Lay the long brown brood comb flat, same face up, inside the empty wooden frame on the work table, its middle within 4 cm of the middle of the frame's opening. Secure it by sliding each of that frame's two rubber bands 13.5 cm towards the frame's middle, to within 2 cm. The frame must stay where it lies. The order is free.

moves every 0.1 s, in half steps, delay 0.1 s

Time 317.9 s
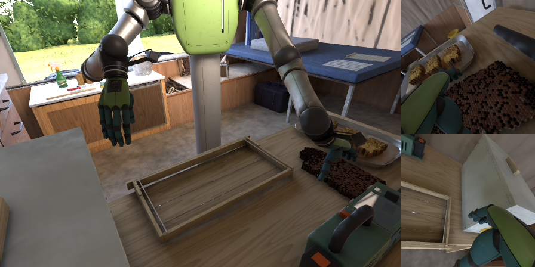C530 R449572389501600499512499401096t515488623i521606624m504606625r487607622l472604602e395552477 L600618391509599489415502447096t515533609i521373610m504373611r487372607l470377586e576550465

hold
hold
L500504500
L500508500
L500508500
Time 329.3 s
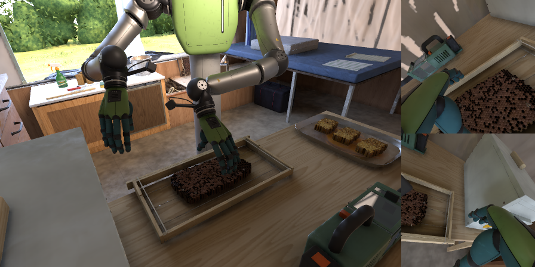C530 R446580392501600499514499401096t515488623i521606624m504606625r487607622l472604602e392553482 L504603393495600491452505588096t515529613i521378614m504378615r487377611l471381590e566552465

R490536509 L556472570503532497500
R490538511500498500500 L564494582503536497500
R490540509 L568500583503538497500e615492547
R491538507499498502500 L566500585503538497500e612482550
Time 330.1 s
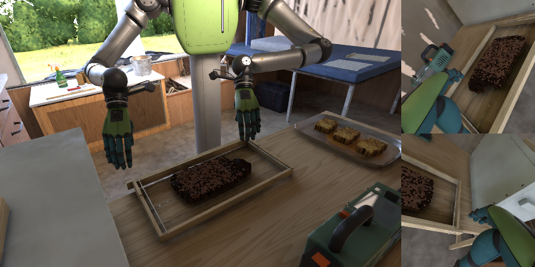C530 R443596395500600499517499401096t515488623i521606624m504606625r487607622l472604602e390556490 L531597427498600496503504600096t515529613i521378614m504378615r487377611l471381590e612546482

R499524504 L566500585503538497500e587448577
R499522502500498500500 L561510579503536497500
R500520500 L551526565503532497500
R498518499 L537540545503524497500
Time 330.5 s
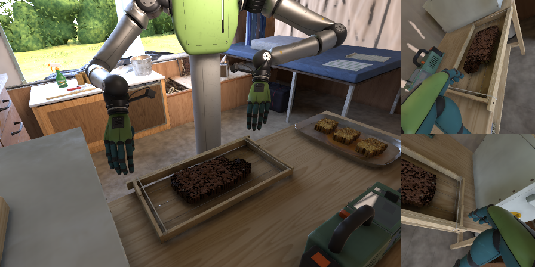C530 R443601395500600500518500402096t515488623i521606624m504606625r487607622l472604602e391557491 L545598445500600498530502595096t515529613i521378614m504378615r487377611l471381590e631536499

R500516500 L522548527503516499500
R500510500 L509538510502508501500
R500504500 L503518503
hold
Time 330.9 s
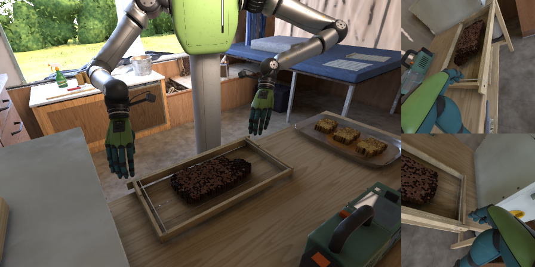C530 R443604395500600500518500402096t515488623i521606624m504606625r487607622l472604602e391558492 L550607450500600500540500591096t515529613i521378614m504378615r487377611l471381590e635534506

R500500500
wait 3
Lt517489505i501496498m500498500
Lt548462505i503490493m500493499r499496499l499500500
Lt563430491i504486490m500479494r498492496l496499499
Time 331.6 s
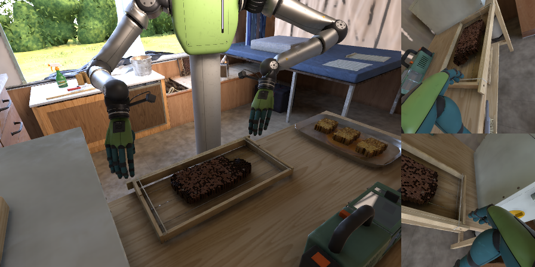C530 R443604395500600500518500402096t515488623i521606624m504606625r487607622l472604602e391558492 L549607450500600500540500592096t518527614i521378614m504377615r487377611l471381590e635534507

Lt548408470i505483485m500473489r496483490l492499499
Lt506406458i503488490m500481491r496483488l491499498
Lt481433467i502493493l493499498
Lt474463482m500497497r499498498l496498497
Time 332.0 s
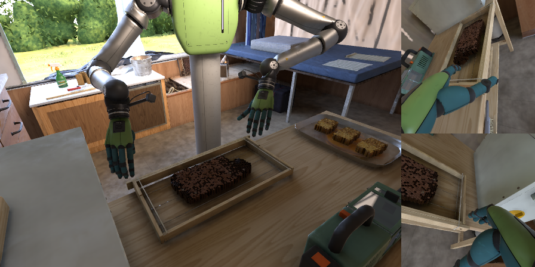C530 R443604395500600500518500402096t515488623i521606624m504606625r487607622l472604602e391558492 L549607450500600500540500592064t585434591i526359599m504350605r484360602l464380589e635534506

Lt484490498i501504504m500506505r500503503l498497496
Lt490504509i501514513m501552523r501524517l500506505
Lt488514516i502521517m501600503r505578514l506545518
Lt480519517i502524517m501599460r507601475l515580498
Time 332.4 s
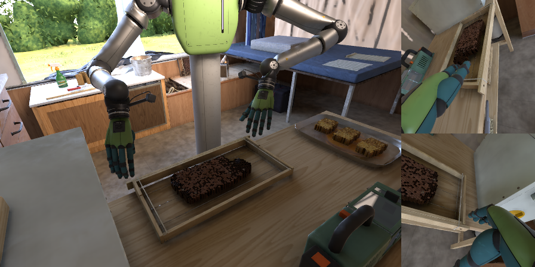C530 R443604395500600500518500402096t515488623i521606624m504606625r487607622l472604602e391558492 L549607450500600500540500592023t558400577i527362602m504362614r483363605l460379587e635534506

Lt479515510m501560442r506576446l516574463
Lt485509504m501516456r503530448l517538451
Lt493504501i499507504
Lt498503501m500500494l499500490
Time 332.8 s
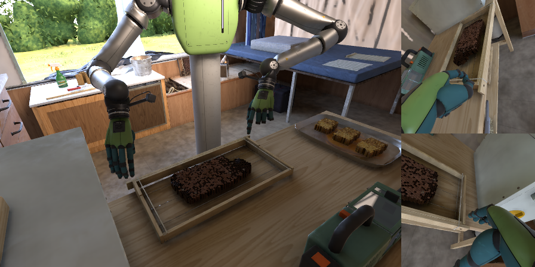C530 R443604395500600500518500402096t515488623i521606624m504606625r487607622l472604602e391558492 L550607450500600500540500592000t535418594i529385619m505461571r490463568l479463565e635534507

Lt499503502m500499497r500499495l500500497
Rt518509502i501507497m500503500r500501500 Lt500503500
Rt548539497i502520490m500516497r499508497l499502499 Lt499502500
Rt560569479i504529482m500529491r498521491l496506496 Lr500500499
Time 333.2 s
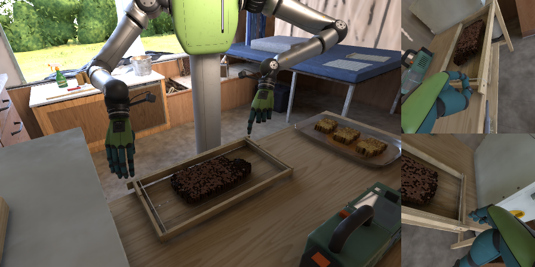C530 R443604395500600500518500402096t518489624i521607624m504607625r487607622l472604602e391558492 L549607450500600500540500592000t533421595i528390622m506460564r490462559l478463555e635534507

Rt538589459i505531476m500538481r497526486l492512490
Rt500581455m501530481r496527481l491514487
Rt482551469m501516488l492513486
Rt483522487i501503496m500505495r498506495l495507493
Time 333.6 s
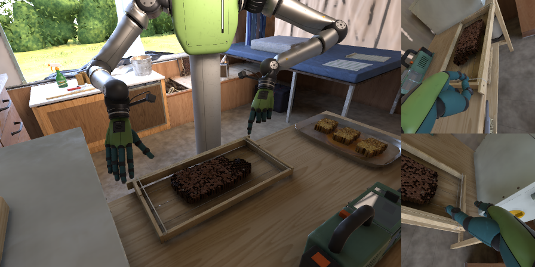C530 R443604395500600500518500402048t578579588i526638603m504646609r484634608l465613596e391558492 L549607450500600500540500592000t532422594i528390622m506459564r490462559l478463554e635534506

Rt489506499i501501499m500494505r500498502
Rt493495508i502492507m500446522r501473517l500494505
Rt488487515i502483513m501400499r505420511l506456517
Rt481481516i502480514m501402458r507401471l515423496
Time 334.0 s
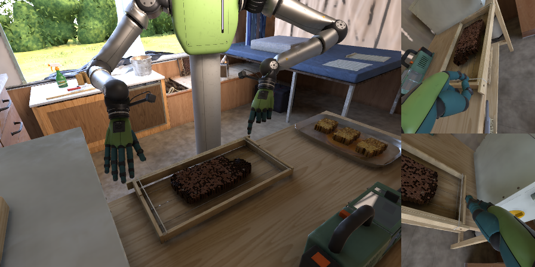C530 R443604395500600500518500402022t558600578i527638604m504638615r483634607l461619590e391558492 L549607450500600500540500592000t532422594i528390622m506459564r490462559l478463554e635534506

Rt479483510i501484510m500442442r506427444l515427462
Rt485490504i501492504m500485461r503473449l519463452
Rt492496501
Rt498497502i500499500m500500494l499501488
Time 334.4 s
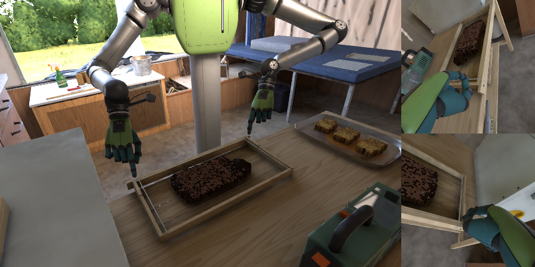C530 R443604395500600500518500402000t535581594i529612621m506540571r490536568l479536567e391558492 L549607450500600500540500592000t532422594i528390622m506459564r490462559l478463554e635534506

Rt500498501i500499500m500501495r500501495l500501495
R500504500t500498500l500501497 L501504496
R501508498500498500500t500499499i501503498 L502508494
R501510498i501504498 L504510495
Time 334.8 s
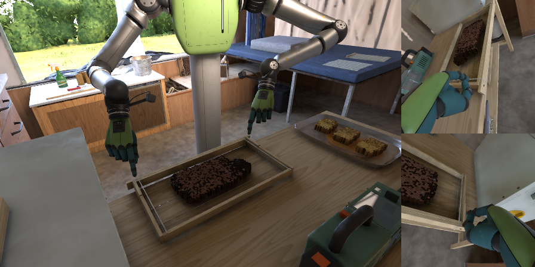C530 R443604395500600500518500402000t533578595i528606624m506540564r490537560l478537555e391558492 L550607450500600500540500592000t532422594i528390622m506459564r490462559l478463554e635534506

R499510497 L504510495
R500510500 L501510496
R500510500 L500510500
R500510500 L500510500
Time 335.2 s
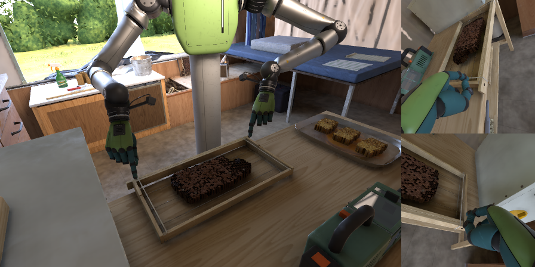C530 R443606395500600500519500402000t533578594i528606624m506540564r490537559l478538555e392558492 L550609449500600500540500592000t532422594i528390622m506459564r490462559l478463554e635535506

R500510500 L500510500
R500512500 L500512500
R500510500 L500512500
R500510500 L500510500
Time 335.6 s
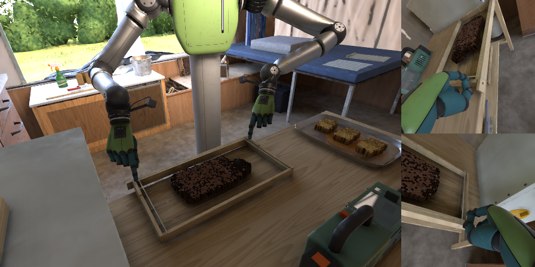C530 R443609395500600500519500402000t533578594i528606624m506540564r490537559l478538555e393559492 L550612449500600500540500592000t532422594i528390622m506459564r490462559l478463554e634536506

R499510502 L500510500
R500500500 L500500500i501500500
hold
Ri500504497
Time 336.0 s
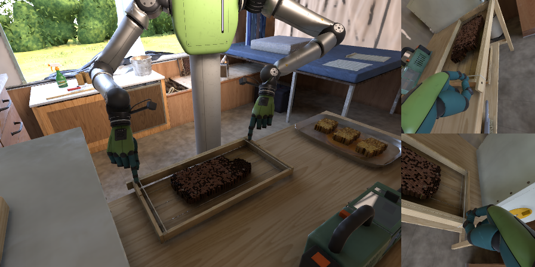C530 R443610395500600500519500402000t533578594i529606624m506540564r490537559l478538555e393559492 L550613449500600499540501592000t532422594i528389621m506459564r490462559l478463554e634537507

hold
Li500500499
hold
Li500501500
R499502502
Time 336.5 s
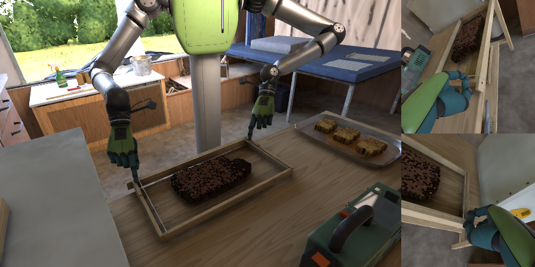C530 R443610395500600500519500402000t533578594i528606624m506540564r490537559l478538555e393559492 L550612449500600499540501592000t532422594i529389620m506459564r490462559l478463554e634536507

R499506502 Li500502501
R500510500
R500510500501502503500i501504498
R500500500500500500500i501504497 L500500500
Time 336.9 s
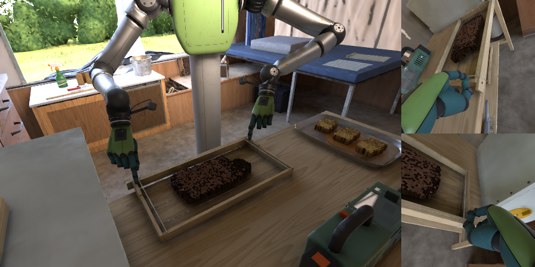C530 R443611395500600500519500402000t533578594i528606624m506540564r490537559l478538555e393559492 L550612449500600499540500592000t532422594i529390621m506459564r490462559l478463554e634536507

Ri501504497
R500502500502500501500i501505496
hold
R500500500i500504496
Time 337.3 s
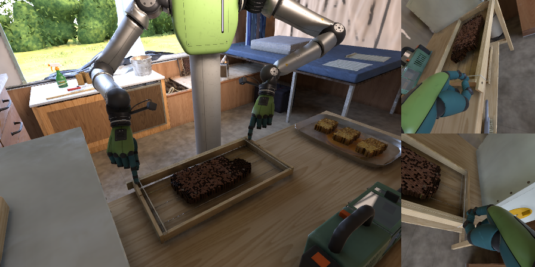C530 R443611395500600500519500402000t533578594i529609623m506540564r490537559l478538555e393559492 L550612449500600499540500592000t532422594i529390621m506459564r490462559l478463554e634536507

Ri500502497
R500500500i500500501
R501506503i500498502 L498504499
R505512504 L495510496
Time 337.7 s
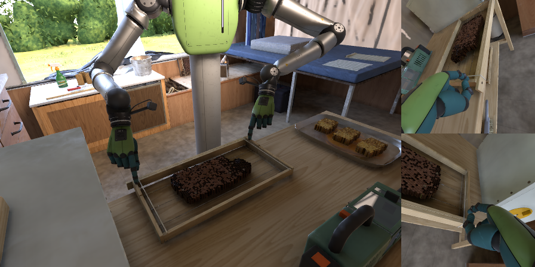C530 R443611395500600500519500402000t533578594i529611620m506540564r490537559l478538555e393559492 L550612449500600499540500592000t532422594i529390621m506459564r490462559l478463554e634536507

R507512505500502500500 L493512495502500501500
R511514506 L491514495i501501501
R514514509 L489514494
R517514512i502497501 L486506493
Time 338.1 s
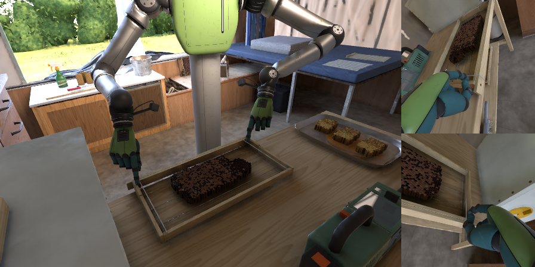C530 R444612396500600498517498402000t533578594i527612620m506540564r490537559l478538555e394561493 L548614448499600500540501592000t532422594i529390621m506459564r490462559l478463554e633538506

R528512518i502495502 L474500484
R540508525i503494502 L462500476i501499500
R551502531i502495502 L449500469
R560500536 L440500464
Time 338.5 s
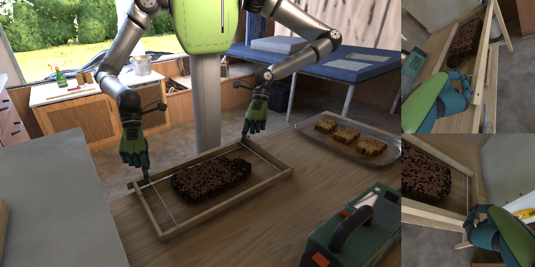C530 R451613400500600499517499402000t533578594i529610621m506540564r490537559l478538555e396563494 L542615444500600500540500592000t532422594i529392623m506459564r490462559l478463554e629541501

R565502538 L437500463i500498499e451524447
R563502537 L438500465i500499499
R560502536 L442498467
R555502532 L447500469i501497499
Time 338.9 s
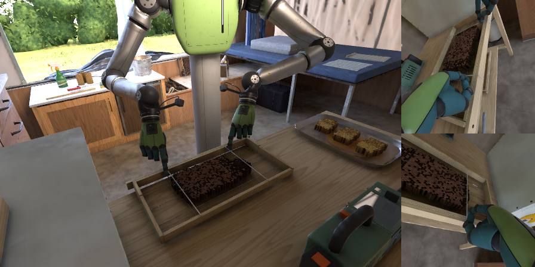C530 R464613408500600500517500402000t533578594i529608622m506540564r490537559l478538555e402568497 L528615436500600500540500592000t532422594i528393622m506459564r490462559l478463554e618547490

R541500523i500499500 L458500475i501496498
R526500516 L472498484i501496498
R516500510 L486498493
Ri501500500 Li502496499
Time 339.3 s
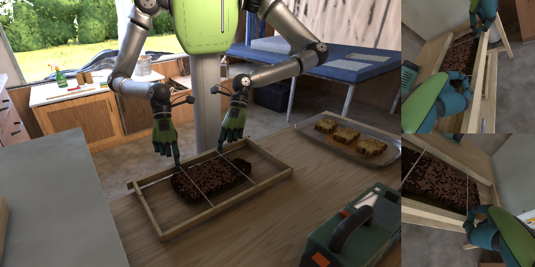C530 R472613413500600500517500402000t533578594i529608622m506540564r490537559l478538555e407572498 L521615432500600501540499592000t532422594i528392622m506459564r490462559l478463554e610550484

hold
Ri502500500
Ri502500500 Li501496498
R497492497499498502500 L502490501
R491480495499496502500 L507478505497500501500
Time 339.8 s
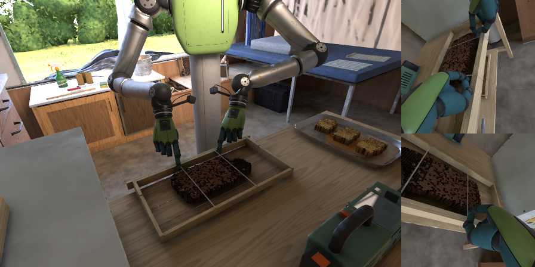C530 R472613413500600500517500402000t533578594i528609622m506540564r490537559l478538555e408572498 L520615432500600501540499592000t532422594i529391622m506459564r490462559l478463554e609550484

R489458494i501500500 L510456508e522478499
R486438497 L509436512i501498499e525470494
R472428507i499501500 L507426528e525472500
R455422518 L504422548i501499500e525476507
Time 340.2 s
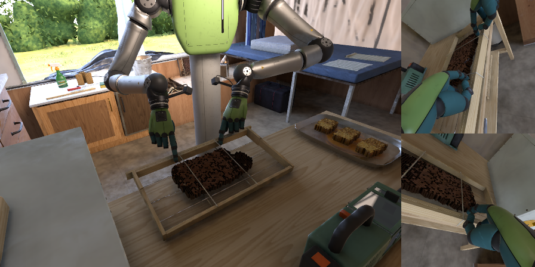C530 R470603412499600500519500402000t533578594i530609622m506540564r490537559l478538555e405570496 L522604434500600499540501592000t532422594i529388620m506459564r490462559l478463554e613546484

R446434528 L501436564i499502501
R442448533 L500450568i499503501
R446458532 L499460563
R457466525 L499470552
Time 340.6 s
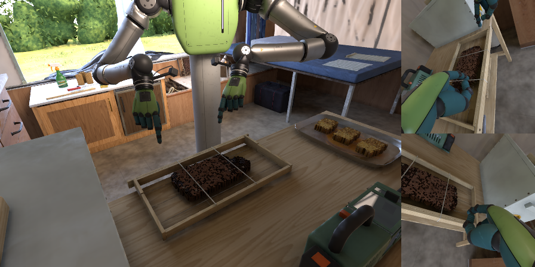C530 R459590417499600499519499402000t533578594i529610622m506540564r490537559l478538555e393562499 L522591446499600499540501592000t532422594i529389621m506459564r490462559l478463554e618543486

R474480514 L499484532
hold
L499500502
hold
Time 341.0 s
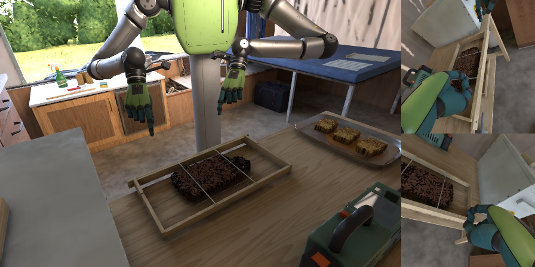C530 R453586421499600500519500402000t533578594i529610622m506540564r490537559l478538555e387557502 L522587453500600499540501592000t532422594i529390621m506459564r490462559l478463554e618544487

hold
R500500500
hold
hold
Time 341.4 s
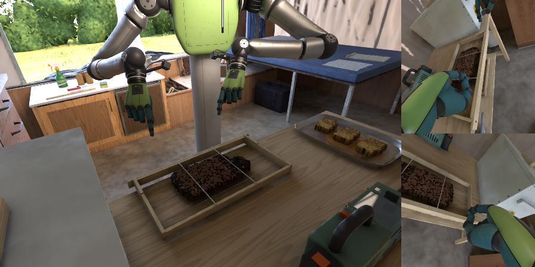C530 R453586421499600500519500402000t533578594i529610622m506540564r490537559l478538555e387557502 L522587453500600500540501592000t532422594i529390621m506459564r490462559l478463554e618544487

hold
hold
hold
hold
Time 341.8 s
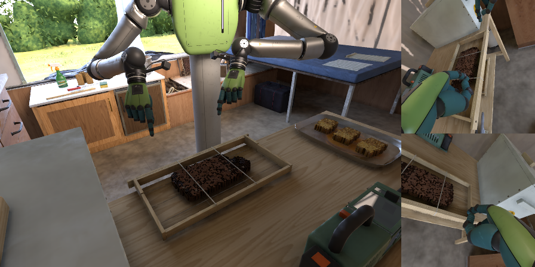C530 R453586421499600500519500402000t533578594i529610622m506540564r490537559l478538555e387557502 L522587453500600500540501592000t532422594i529390621m506459564r490462559l478463554e618544487

done
